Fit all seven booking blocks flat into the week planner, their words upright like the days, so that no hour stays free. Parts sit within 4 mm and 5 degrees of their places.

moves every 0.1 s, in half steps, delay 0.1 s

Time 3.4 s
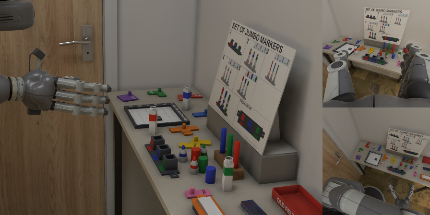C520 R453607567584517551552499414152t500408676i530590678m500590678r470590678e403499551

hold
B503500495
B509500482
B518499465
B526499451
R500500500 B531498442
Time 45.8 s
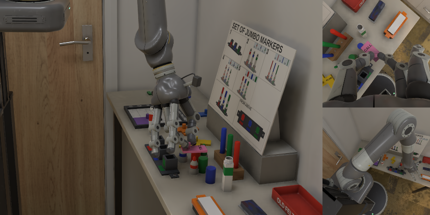C520 R519636563534588467435496424007t500483676i530605673m500513678r470599674e478482607

R474496601
R475500599500498500500
R474500601
R474500601
R475500599500498500500
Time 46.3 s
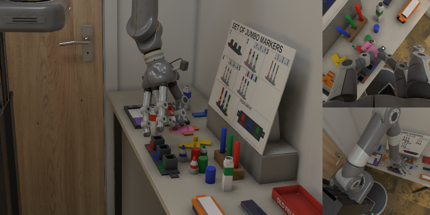C520 R512635593534588467436496423007t500483676i530605672m500513678r470596676e481476632

R475502599
R475502599500498500500e497500593
R474500601e490500597
R474500601e485500591
R472500600500498500500e479500590
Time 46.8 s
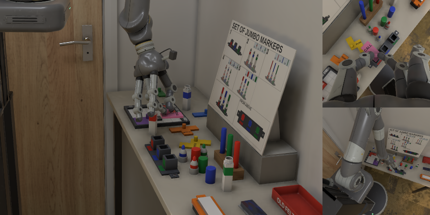C520 R505635621535588468437496422007t500483676i530605672m500513678r470596676e479476656

R473502598e473500590
R475502599e465500590
R474500601500498500500
R474500601
R473500598
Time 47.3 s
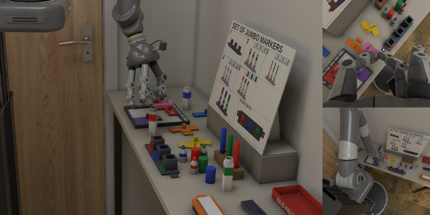C520 R498635649536588469439497421007t500483676i530605672m500513678r470596676e469476680

R475500599500498500500
R475500599
R475500599500498500500
R475500599
R475502599500498500500e456504540
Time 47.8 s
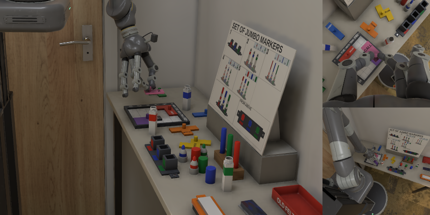C520 R491635677536588469440497420007t500483676i530605672m500513678r470596676e451476701

R475506599e474508526
R477516591500498500500
R480528582
R484546558
R491562533
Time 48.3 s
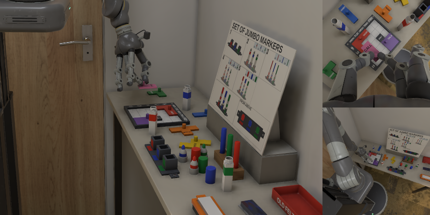C520 R485640699537588469441496419007t500483676i530605672m500513678r470596676e447480707

R498570514
R501568504
R500558500
R498544499
R501524498
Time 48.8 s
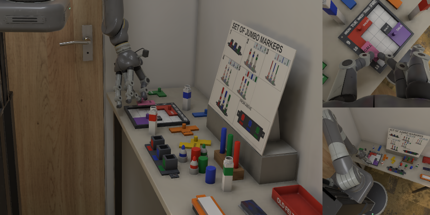C520 R484657702537588469441496419007t500483676i530605672m500513678r470596676e448498717

R500510500
R500504500
hold
hold
R499498498500498500500
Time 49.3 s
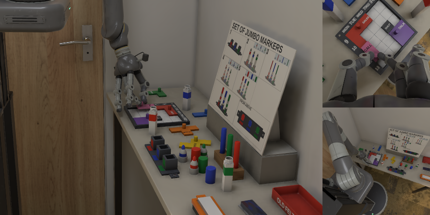C520 R484660702537588469441497419007t500483676i530605672m500513678r470596676e448501719

R499500498500496500500
R498502499500494500500
R498504499500494500500
R500504500
R501506498
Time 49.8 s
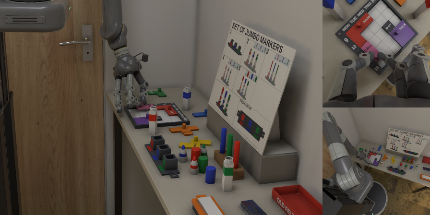C520 R484661701538588471444496417007t500483676i530605672m500513678r470596676e447502720

R501508498
R500508500
R499506502
hold
R502502501
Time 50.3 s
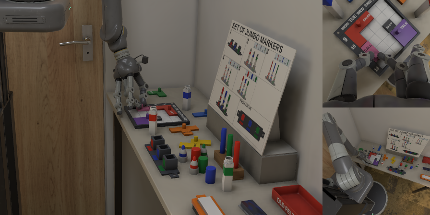C520 R484662702538588471444497417007t500483676i530605672m500513678r470596676e447503720

hold
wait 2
Rt500505498i500502499m500492497
R500498500t500501500i500501500m500499500
Rt500498500m500501500
Rt500497500m500503500
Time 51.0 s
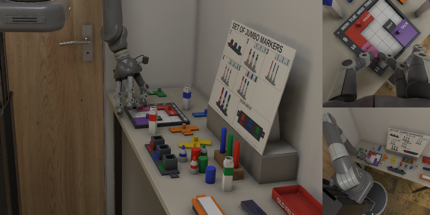C520 R484663702538588471444497417008t500482676i530606672m500514678r470596676e447504720

Rt500496500m500503500
Ri500501499m500504500r500502499
Ri500508495r500511494
Ri500512492r500517490
Ri500511493m500502500r500519488
Ri500513490r500518488
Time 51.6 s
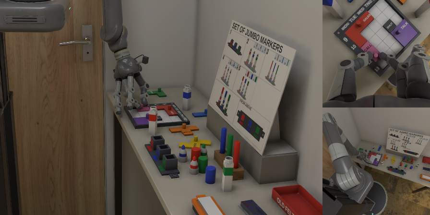C520 R484662702538588471444497417018t500478676i530608670m500519678r470604671e447504720

Ri500510492r500512491
Ri500509492r500508494
Ri500505496r500503497
Ri500504496r500505496
Ri500505496
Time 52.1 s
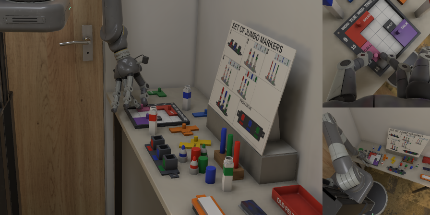C520 R484662702538588471444497417019t500478676i530621660m500520678r470621660e447504720

R500498500t500499500i500503497m500501500
R500494500r500501499
R500486500t500498500m500502500
R501476498
R510470492501504502500t500496500m500503500
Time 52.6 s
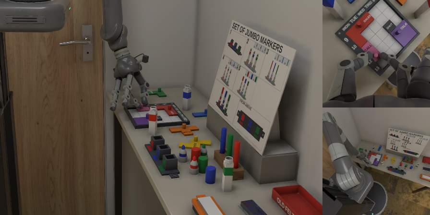C520 R484660702538588471444497417022t500477676i530625657m500522678r470625657e447501719

R526468482503508505500
R549474466504514507500
R573484452506520510500
R587492449508524510500
R587498455509524511500e591496409
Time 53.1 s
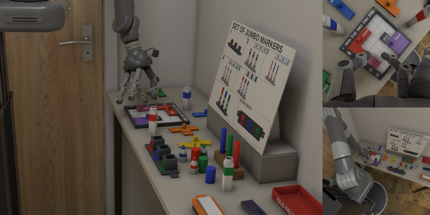C520 R495654695531590470436496423027t500473676i530625657m500524678r470625657e458494708

R586498468510524509500
R589498479510526509500
R594500491510526509500
R598500504512526509500
R599498519512526509500
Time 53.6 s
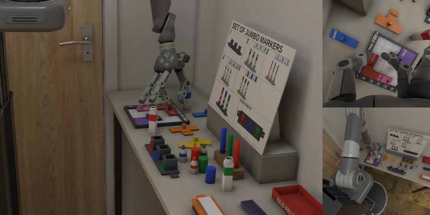C520 R522654687514595473418495442028t500473676i530625657m500524678r470625657e485498675

R597500531512526508500
R591504538513524506500e542572445
R572508532510518503500e532566453
R548512521506512502500e522558467
R522514512504506499500e513538483
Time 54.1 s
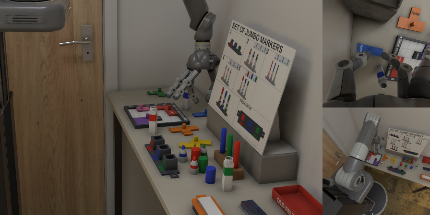C520 R545655695502598481408494461028t500473676i530625657m500524678r470625657e495516661

R507514504e506518487
R501508502
R500504500
hold
hold
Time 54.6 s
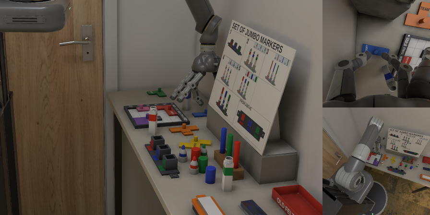C520 R547657696502598482408495462028t500473676i530625657m500524678r470625657e496519660

hold
R500502500
R500504500t500501500m500499500
R499512498t500504499i500498501m500494498r500499501
R499520498t500503500i500501500m500498500r500500499
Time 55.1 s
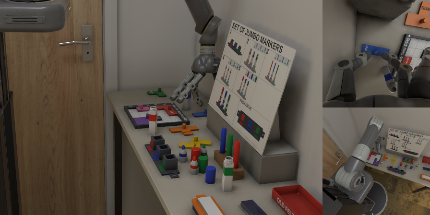C520 R547658696502598482408495462026t500474676i530624657m500523678r470625657e496520660

R498524499t500505499i500499501m500494498r500498501
R500522500t500501500i500501499m500501501r500501499
R500516500
R500508500t500504500m500498501
R500504500m500495500
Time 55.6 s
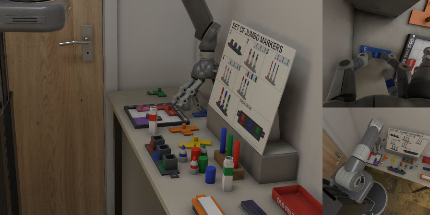C520 R546663696502598482408495462021t500477676i530624657m500521678r470625656e496524661

Rt500505500
Rt500504500m500494500
Rt500504500m500495500
Rt500505500m500495500
Rt500503499i500499501m500495498r500498502
Rt500506497i500497503m500489495r500493506
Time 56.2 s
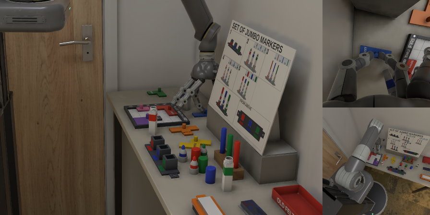C520 R546664696502598482408495462009t500482676i530624657m500515679r470625657e496524661

Rt500509495i500493505m500484492r500493506
Ri500492506r500493506
R500496500t500511496i500492506m500484493r500492506
R500490500i500492505r500492506
R498478499i500492505r500492506
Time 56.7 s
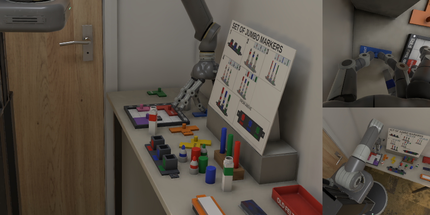C520 R546664696502598482408495462007t500483675i530616663m500513678r470617664e496524661

R494466498i500492505r500492505
R478462496r500492505
R458464493i500495503r500495503
R431474485i500495503r500495503
R413486476500498500500i500495503r500496502
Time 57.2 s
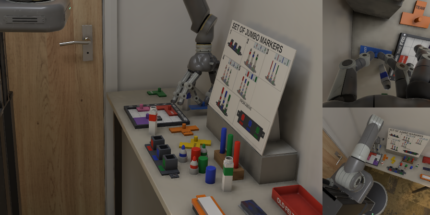C520 R540655695503598482408496462007t500483675i530606670m500513678r470605672e494510659

R407494460
R413498447499496502500i500496503r500497501
R423500433i500495503r500497501
R435502428
R452508439499498502500i500494503r500496502
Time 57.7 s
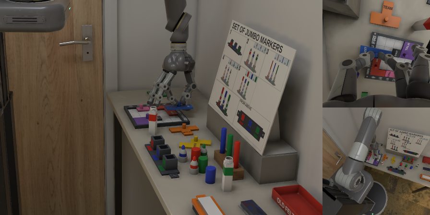C520 R518653683503598482409496460007t500483675i530600673m500513678r470599674e490498658

R469514456
R484518477
R494520492
R498518499
R500514500
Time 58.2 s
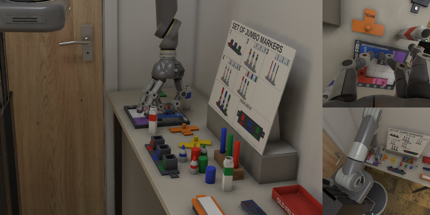C520 R510657673503598482409495459007t500483675i530595676m500513678r470595676e490496658

R500508500
R502504501
hold
hold
hold
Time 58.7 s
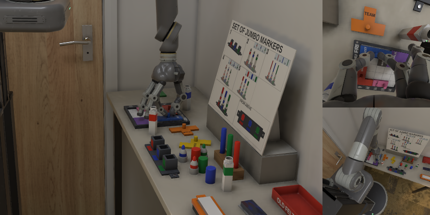C520 R510660673503598482409495459007t500483675i530594676m500513678r470595676e491498658

hold
R501500498
R502502499
R502504499
R500506500
R500506500
R500506500
R500508500
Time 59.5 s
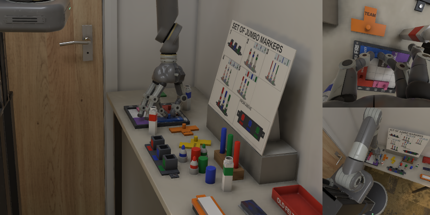C520 R511661673503598482409495459007t500483675i530594676m500513678r470595676e491500658

R500506500
R501504498
hold
R501500498498502499500
R500500500
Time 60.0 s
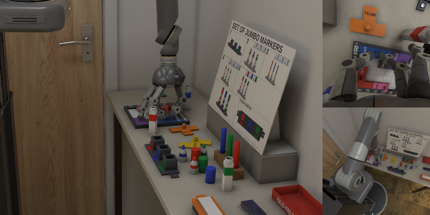C520 R511662673503598482409495459007t500483675i530594676m500513678r470595676e491501659

R500500500500500500500
R500500500
hold
Rt500508497m500488496r500499500
Rt500503499m500496499r500499500
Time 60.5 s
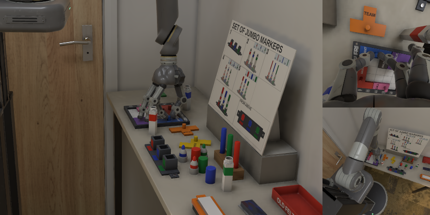C520 R511662673503598482409495460007t500483675i530594676m500513678r470595676e491501659

R500498500t500499500m500501500r500501500
Rt500498500m500502500r500501500
Rt500496500m500503499
Rt500496500m500503500
Rm500502500
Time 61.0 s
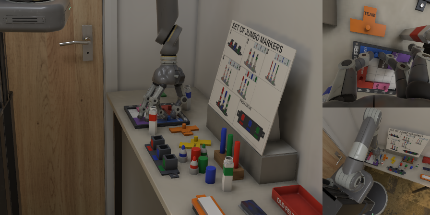C520 R511662673503598482409495460012t500481676i530594676m500516678r470596676e491501659

Rt500499500i500514493m500503500r500513493
Rt500499500i500517491r500517490
Ri500517490r500517490
Ri500516489r500515490
Ri500514489r500513490
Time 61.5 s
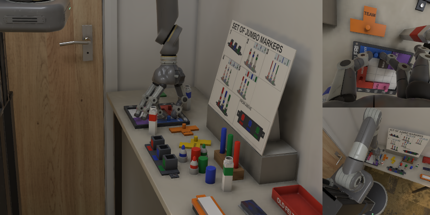C520 R511662673503598482409495460019t500478676i530611667m500520678r470612667e491501659

Ri500511492r500510492
Rt500499500i500506495m500501500
R500494500r500503497
R500486500t500498500m500502500
R501466498r500501499
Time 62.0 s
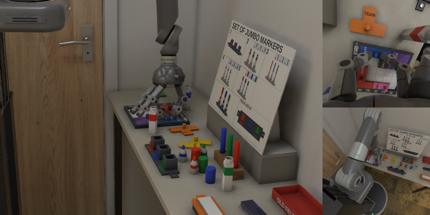C520 R511661673503598482409495460020t500477676i530624657m500520678r470623658e491499659

R502448494t500496500m500504500r500504497
R510440480498500499500
R518444464496500499500r500502498
R533462439494500498500
R544480417492500498500
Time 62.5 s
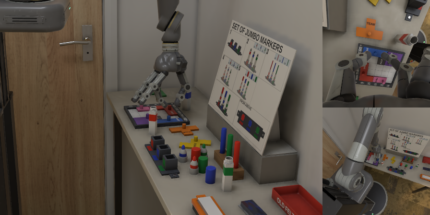C520 R514647667504598480409495459028t500473676i530624657m500524678r470625656e487488650

R549494406492500498500
R551500404491500495500
R550504408491500495500
R547510413493500496500
R538524431495500496500
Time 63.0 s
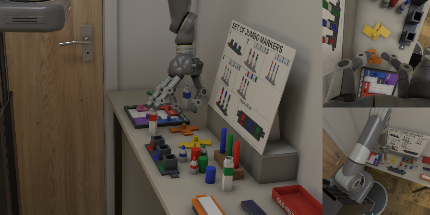C520 R526646644506596473409495460028t500473676i530624657m500525678r470625657e489489641

R525534453495500496500
R513540477
R504538495
R500526500
R499514502
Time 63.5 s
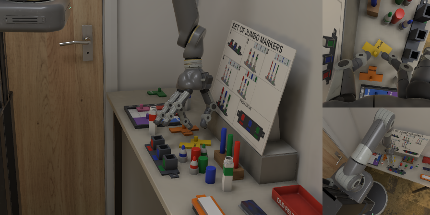C520 R532655632508595470409495460028t500473676i530624657m500525678r470625657e493498638

hold
hold
hold
R499504498
R498506499t500503500m500497500
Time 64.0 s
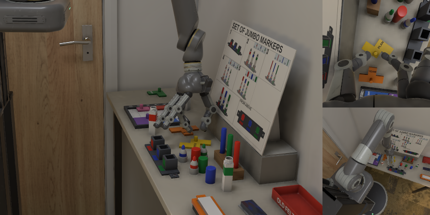C520 R532657632508595470409495460028t500473676i530624657m500525678r470625657e493499639

R500514500498500499500t500503499i500499501m500495499r500499501
R500520500t500503500i500501500m500497500r500499500
R500524500t500504499i500499501m500495499r500499501
R500522500t500499500i500500499m500501500r500501499
R500516500t500500501
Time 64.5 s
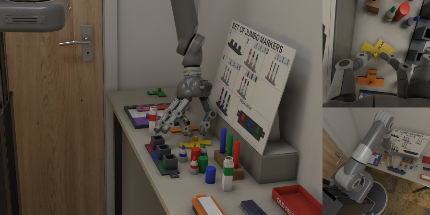C520 R532662632508595469409495460020t500477675i530624658m500520677r470624657e495504641

R502508501t500503501m500497501
R500504500
Rt500505500
Rt500506500m500495500
R500500500t500506500m500494500
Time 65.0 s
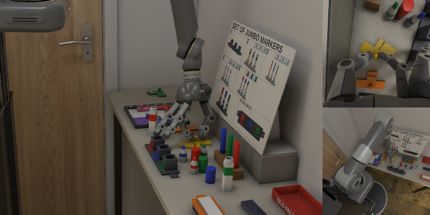C520 R532664632509595469409495460014t500480676i530619662m500517678r470625657e495505641

Rt500506500m500494500
Rt500502499m500496499r500499501
Rt500506497i500503497m500490495r500496504
Rt500509495i500499501m500484492r500493506
Rt500511495i500495504m500484492r500493506
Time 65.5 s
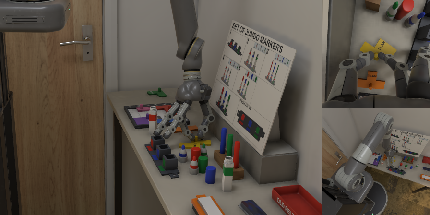C520 R532664632509595469409495460008t500483676i530618663m500514678r470622659e495505641

R500496500t500511495i500494505m500484493r500492506
R500488500t500511496i500493505r500492506
R500472500i500494504r500492506
R499452502r500492505
R496430505r500492505
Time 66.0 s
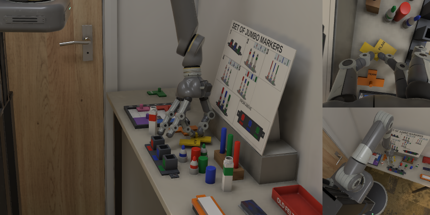C520 R532660632509595469409495460007t500483676i530607671m500514678r470611668e494503641

R493416511i500502498r500492505
R482416526499496502500r500492505
R470424548499492502500
R461442568499488502500
R453462580499486502500
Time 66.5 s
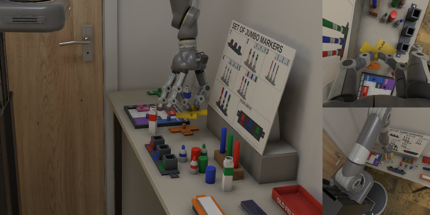C520 R527638640510595470410495456007t500483676i530602674m500514678r470600674e486484641

R451482582498486501500
R452494582498486499500
R451500582500486500500e488494553
R450500584499486502500e487496548
R451500582499486502500e486498552
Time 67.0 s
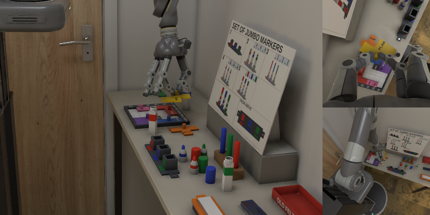C520 R513635666514595471418495443007t500483676i530602674m500514678r470600675e479477658

R451500582500486500500e483500553
R450502584500486500500
R452504582500486500500
R455516575500486500500
R459530567499486502500
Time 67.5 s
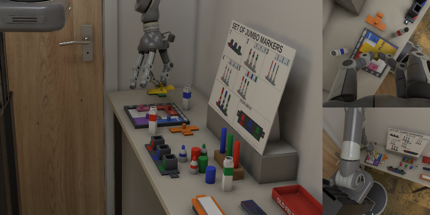C520 R501636686518594473426495433007t500483676i530602674m500514678r470600675e475478671

R472548548
R484562527500496500500
R493568511
R498568501
R500558500e516550519
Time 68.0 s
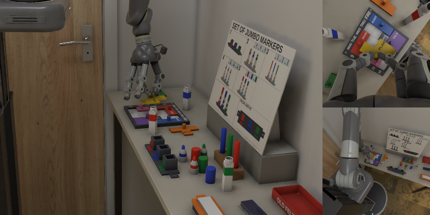C520 R495651696519594473430494429007t500483676i530602674m500514678r470600675e476490684

R501544498e511538511
R500524500e504522509
R499510502e501508504
R499502502
hold
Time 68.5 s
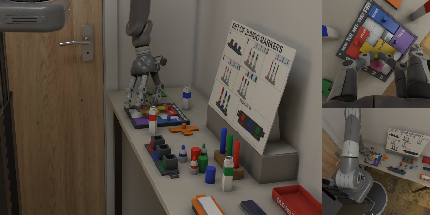C520 R495660696519594473430494429007t500483676i530602674m500514678r470600675e479499688

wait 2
R501500498
hold
R501502498502500499500
R499504498
R499506498
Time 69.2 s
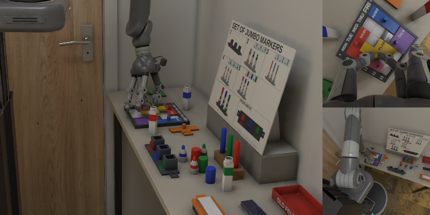C520 R495660696520595474430495429007t500483676i530602674m500514678r470600675e479499688

R501508498
R502508501
R500506500
R500504500
R500504500
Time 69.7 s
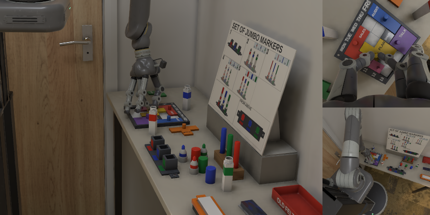C520 R495662695520595474430495429007t500483676i530602674m500514678r470600675e479501689

hold
hold
R500500500
hold
hold
Rt500508497i500505497m500488495
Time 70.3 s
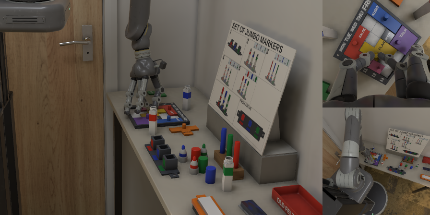C520 R495663695520595474430495429007t500483676i530602674m500514678r470600675e479501689

Rt500503499i500502499m500496499
R501498498t500499500i500501500m500501500
Rt500498500m500502500
Rt500496500m500503500
R500500500t500496500i500499501m500503500
Ri500503498m500503500r500505497
